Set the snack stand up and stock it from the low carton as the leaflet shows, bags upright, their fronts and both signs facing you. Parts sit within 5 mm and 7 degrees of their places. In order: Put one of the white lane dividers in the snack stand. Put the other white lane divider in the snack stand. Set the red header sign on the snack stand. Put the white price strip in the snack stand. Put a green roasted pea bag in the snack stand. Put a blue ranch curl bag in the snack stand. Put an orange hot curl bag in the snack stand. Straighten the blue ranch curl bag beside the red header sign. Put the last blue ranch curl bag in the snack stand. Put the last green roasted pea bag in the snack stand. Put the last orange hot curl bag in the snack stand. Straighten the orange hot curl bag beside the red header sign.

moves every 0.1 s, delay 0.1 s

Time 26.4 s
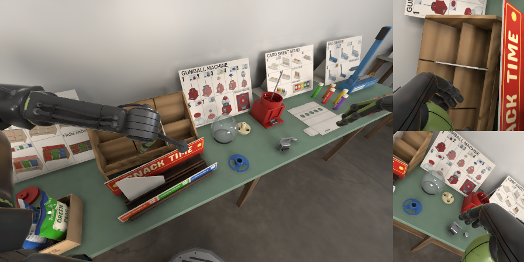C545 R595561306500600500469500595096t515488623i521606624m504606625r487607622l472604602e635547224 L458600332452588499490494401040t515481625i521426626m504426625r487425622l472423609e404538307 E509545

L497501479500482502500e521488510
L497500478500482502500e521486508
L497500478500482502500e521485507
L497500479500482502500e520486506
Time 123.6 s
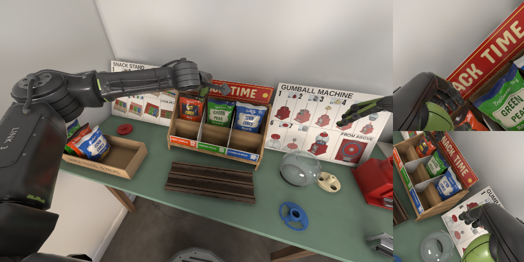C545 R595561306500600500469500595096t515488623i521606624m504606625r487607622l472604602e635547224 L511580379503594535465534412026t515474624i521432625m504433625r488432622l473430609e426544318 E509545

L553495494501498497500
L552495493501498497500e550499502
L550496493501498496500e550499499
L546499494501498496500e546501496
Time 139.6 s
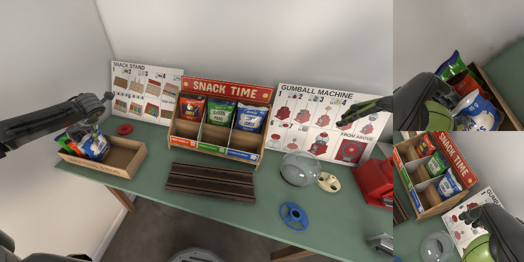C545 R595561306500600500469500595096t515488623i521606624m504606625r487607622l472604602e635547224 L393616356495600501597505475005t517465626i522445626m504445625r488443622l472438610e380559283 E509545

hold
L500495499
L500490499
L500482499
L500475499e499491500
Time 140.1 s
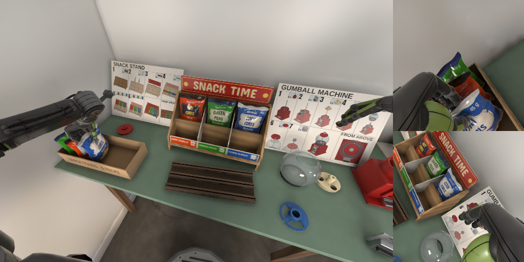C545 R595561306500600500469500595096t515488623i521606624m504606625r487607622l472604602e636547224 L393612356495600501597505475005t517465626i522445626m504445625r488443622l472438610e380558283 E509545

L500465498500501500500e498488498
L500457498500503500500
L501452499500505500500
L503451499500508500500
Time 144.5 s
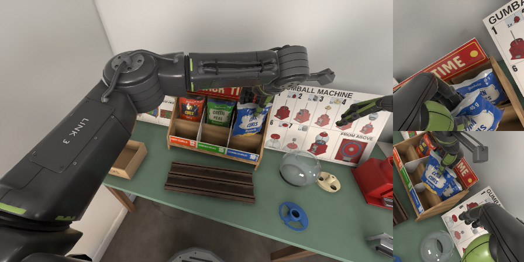C545 R594561306500600500469500595096t515488623i521606624m504606625r487607622l472604602e635547224 L550578353500600506499506400004t517465626i522445626m504446625r488443622l472438610e472534315 E509545

hold
hold
L498498498501501498500
L496498497502501497500
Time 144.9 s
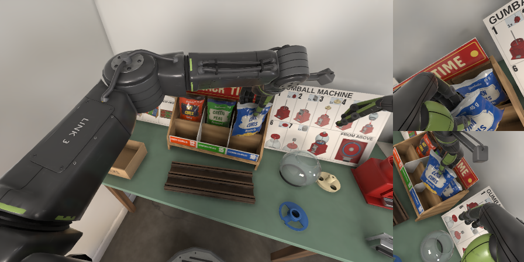C545 R594561306500600500469500595096t515488623i521606624m504606625r487607622l472604602e634547224 L550578353501600506498506400004t517465626i522445626m504446625r488443622l472438610e471534315 E509545

L495502498503500496500
L495507500503500496500
L498513503502500497500
L501517505
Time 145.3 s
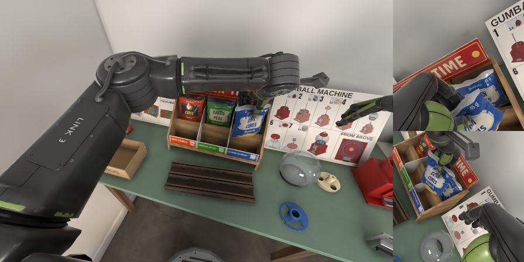C545 R594561306500600500469500595096t515488623i521606624m504606625r487607622l472604602e635547224 L549580353506599510498510401004t517465626i522445626m504446625r488443622l472438610e468535317 E509545

L504519504500501499500
L505518501e506521502
L504518498
L502518497500501500500
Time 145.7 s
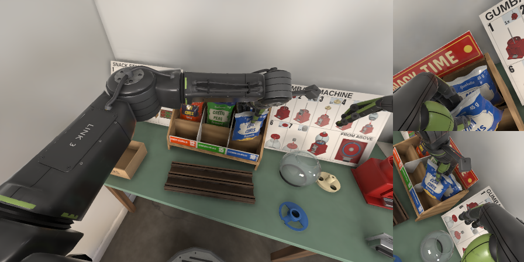C545 R594561306500600500469500595096t515488623i521606624m504606625r487607622l472604602e634547224 L551589355507599510497510401004t517465626i522445625m504446625r488443622l472438610e469541318 E509545

L500517497500504500500
L498516498500508500500
L497514500500512500500
L496512500500515500500
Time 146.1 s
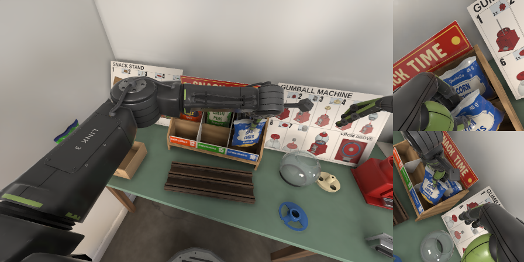C545 R594561306500600500469500595096t515488623i521606624m504606625r487607622l472604602e634547224 L552596354507599509489510401004t517465626i522445625m504446625r488443622l472438610e468547318 E509545

L496512501499517499500
L496512501498517499500e485508504
Re500501500 L497514501498515500500e488507502
L498515501498513501500
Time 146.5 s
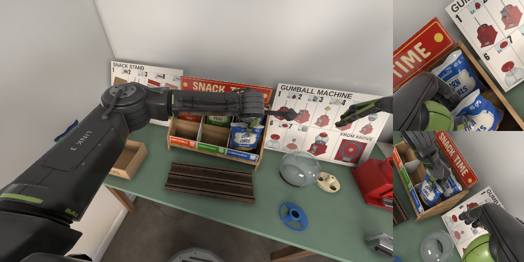C545 R594562306500600500469500595096t515488623i521606624m504606625r487607622l472604602e635548224 L551603355509599505465508407004t517465626i522445625m504446625r488443622l472438610e461552320 E509545

L501515500499508502500
L504509499500504504500
L504507497500501505500
L503503498501500504500
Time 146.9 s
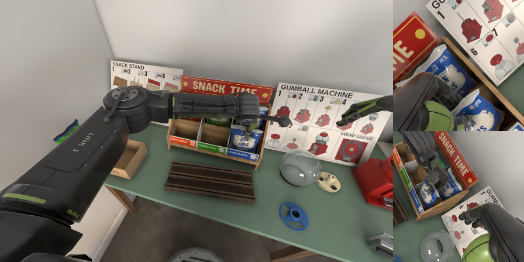C545 R594561306500600500469500595096t515488623i521606624m504606625r487607622l472604602e635547224 L552608355505600503455504411004t517465626i522445625m504446625r488443622l472438610e461553320 E509545

hold
hold
hold
hold
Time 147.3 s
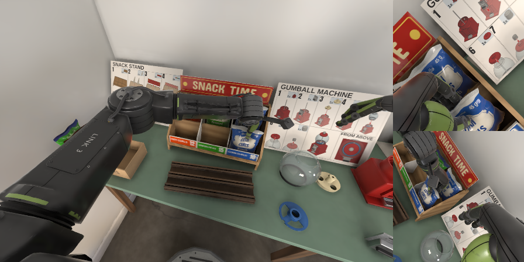C545 R594561306500600500469500595096t515488623i521606624m504606625r487607622l472604602e635547224 L553609355502600503455504411004t517465626i522445625m504446625r488443622l472438610e463553320 E509545

Lt498502499i499495500m500493501r500496500
L499499498t497516498i499482499m501481500r500485500l500491500
Lt497519497i499478498m501480499
L498498498t498517497i499482498m501483499r500488500l501491500
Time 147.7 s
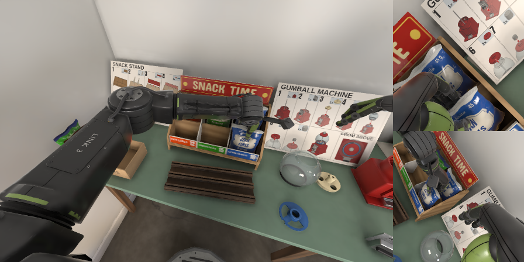C545 R594561306500600500469500595096t515488623i521606624m504606625r487607622l472604602e635547224 L553609355502600503455504411022t515472625i521435625m504435625r488434622l472434610e463553320 E509545

L498497498t500505500i500495500m500495500l500493499
L498496498t501499501i501502501m499501501
L498494498t501496502
L498490498i500503501l500499500
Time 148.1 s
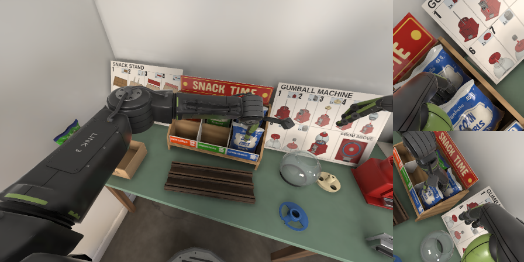C545 R594561306500600500469500595096t515488623i521606624m504606625r487607622l472604602e635547224 L552608354502600504455504411041t515481624i521425625m504426625r488426622l473425609e463553320 E509545

L498482498m500501500
L497476498
L492471498500498500500e496483500
L485471498500496500500e491480500
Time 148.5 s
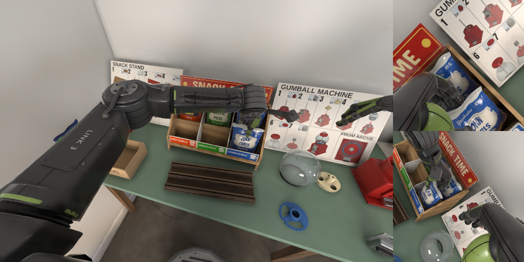C545 R594561306500600500469500595096t515488623i521606624m504606625r487607622l472604602e635547224 L551599354502600504456504410037t515479625i521427626m504427625r488426622l473424609e461548320 E509545

L475476499500494500500e482483501
L465484500500491501500e476490502
L454490501501488501500e469492502
L447496502501487501500
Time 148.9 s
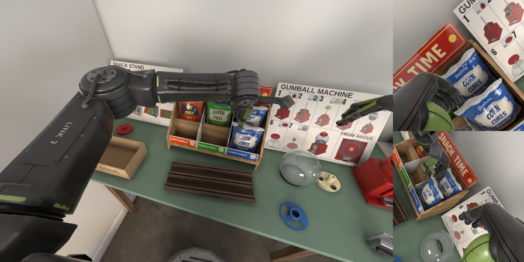C545 R594561306500600500469500595096t515488623i521606624m504606625r487607622l472604602e635547224 L537591354501600505468505405037t515479625i521427626m504427625r488426622l473424609e450542321 E509545

L444500502500486500500
L443500501500485500500
L443500501501485501500e463498495
L443500501501485501500e464497493
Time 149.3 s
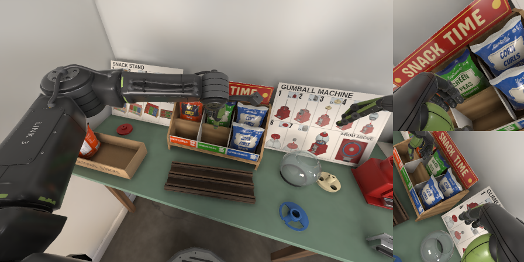C545 R594561306500600500469500595096t515488623i521606624m504606625r487607622l472604602e635547224 L516591355500600506487506401037t515479625i521427626m504427625r488426622l473424609e437542320 E509545

L443500502500485501500e465498491
L443501502500485501500e464500489
L443501502501485501500e465501487
L443500502501485501500e465501485
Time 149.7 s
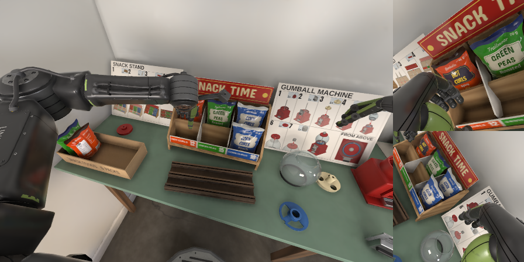C545 R595561306500600500469500595096t515488623i521606624m504606625r487607622l472604602e635547224 L492592356498600507509507401037t515479625i521427626m504427625r488426622l473424609e420541316 E509545

L443500502500485501500e465502483
L443500502500485501500e467503482
L443500501501485501500e468503480
L444501501501485501500e470504479
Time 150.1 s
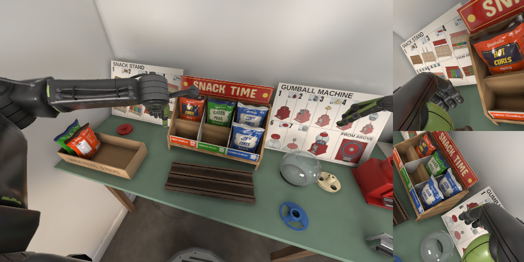C545 R595561306500600500469500595096t515488623i521606624m504606625r487607622l472604602e635548224 L468592357496600507531508405037t515479625i521427626m504427625r488426622l473424609e405542308 E509545

L443500502501485501500e472505478
L443500502501485501500e473505477
L443500502501485501500e476504477
L444501502501485501500e478505477
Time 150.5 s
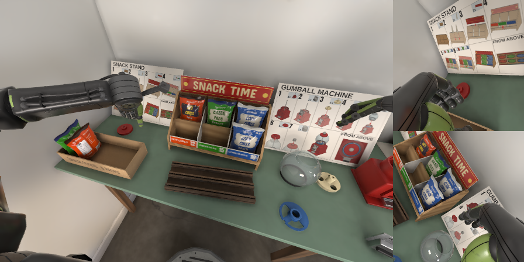C545 R595561306500600500469500595096t515488623i521606624m504606625r487607622l472604602e635547224 L440593358493599507554510416037t515479625i521427626m504427625r488426622l473424609e390545296 E509545

L444500502501485501500e480504477
L444500501501485501500
L444499502501485500500
L444500502501485500500
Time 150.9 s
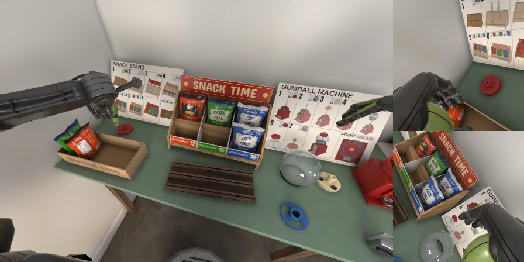C545 R595561306500600500469500595096t515488623i521606624m504606625r487607622l472604602e635547224 L416593359491599507571511430037t515479625i521427626m504427625r488426622l473424609e382547286 E509545

L444500502501485501500
L445500501501485501500
L444500502501485501500
L444500502501485501500e495500490
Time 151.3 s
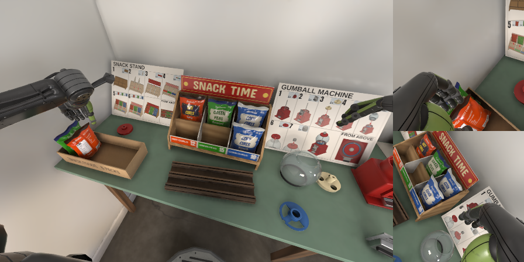C545 R595561306500600500469500595096t515488623i521606624m504606625r487607622l472604602e635547224 L395593360489599506583512446037t515479625i521427626m504427625r488426622l473424609e378548280 E509545

L448503501501485501500e497499494
L453505501501485501500
L463509501501487501500
L474510501501490501500
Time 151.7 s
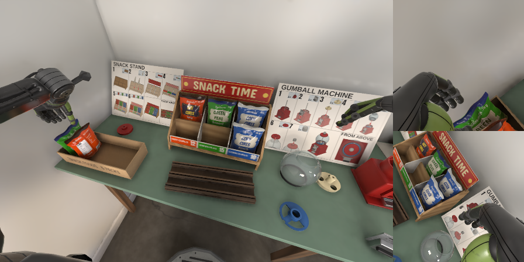C545 R595561306500600500469500595096t515488623i521606624m504606625r487607622l472604602e636547224 L372596361487599504594513468037t515479625i521427626m504427625r488426622l473424609e377549278 E509545

L485510500501493501500
L493508499501496501500
L498504499
L500500498500499500500
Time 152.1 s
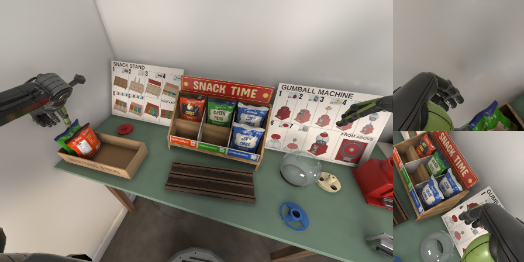C545 R595561306500600500469500595096t515488623i521606624m504606625r487607622l472604602e636547224 L367600362486599504596514474037t515479625i521427626m504427625r488426622l473424609e377550278 E509545

hold
L501499499
hold
L501503500
L502508501500500501500
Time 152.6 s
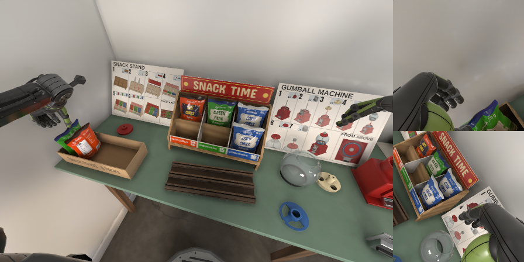C545 R595561306500600500469500595096t515488623i521606624m504606625r487607622l472604602e636547224 L367600362487599503596514475037t515479625i521427626m504427625r488426622l473424609e377550279 E509545

L502517501
L500524502501499501500
L498527501
L497525500
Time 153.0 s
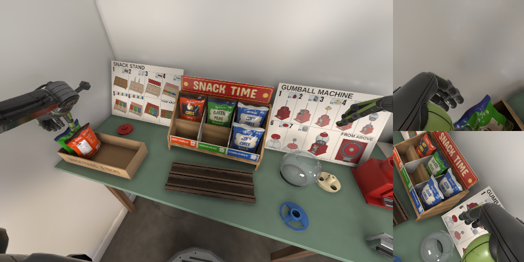C545 R595561306500600500469500595096t515488623i521606624m504606625r487607622l472604602e636547224 L368608363485599504596515476037t515479625i521427626m504427625r488426622l473424609e378552280 E509545

L497518499
L499510499
L500504499
hold
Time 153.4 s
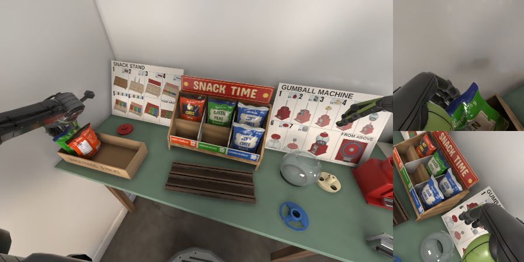C545 R595561306500600500469500595096t515488623i521606624m504606625r487607622l472604602e636547224 L367616363485599504596515476037t515479625i521427626m504427625r488426622l473424609e379554282 E509545

L500499499
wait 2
Lt499500499
L501499499
L502499499
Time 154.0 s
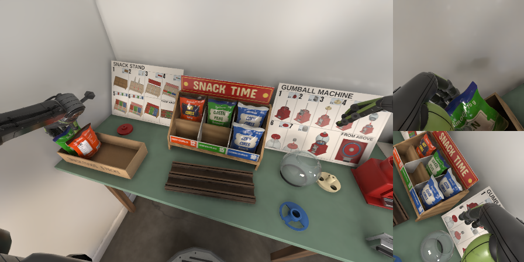C545 R595561306500600500469500595096t515488623i521606624m504606625r487607622l472604602e636547224 L367616363485599504596515476037t515479624i521427626m504427625r488426622l473424609e379554282 E509545

hold
Lm501500500
hold
Lt500500501
Lt502487501i501507501m499508502r499509501l499511500
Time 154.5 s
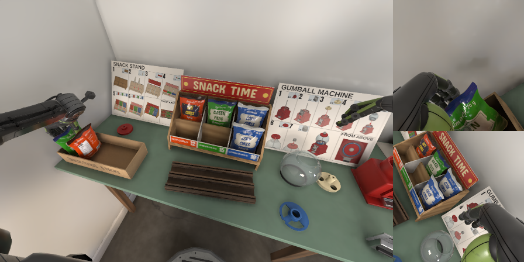C545 R595561306500600500469500595096t515488623i521606624m504606625r487607622l472604602e636547224 L367616363485599504596515476037t514480624i521427626m504427625r488426622l473424609e379554282 E509545

Lt502485501r499508501
Lt502482500i501507501m499508501r499509501l500511500
Lt501486499i500509500m500511498r501510499l501506500
Li500510499m500512497
